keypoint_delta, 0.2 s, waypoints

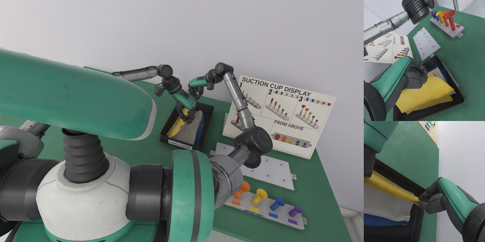R 120 501 746, 4 99 14, -90 -3 43, 0, tips 14 34 125, 22 47 125, 4 48 125, -12 47 121, -28 49 109. L 66 499 566, 0 100 1, -96 0 28, 0, tips 17 -53 120, 21 -67 124, 4 -44 124, -13 -54 122, -28 -56 109. Base. Camera 619, 8 67 74, 99 -11 0

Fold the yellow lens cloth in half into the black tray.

R511510497501501499501501499t501511497i499495499m500497499r500500500 L511509496497501502505501500t500495497i500503499m500503499r500500500l500500500 B500500500
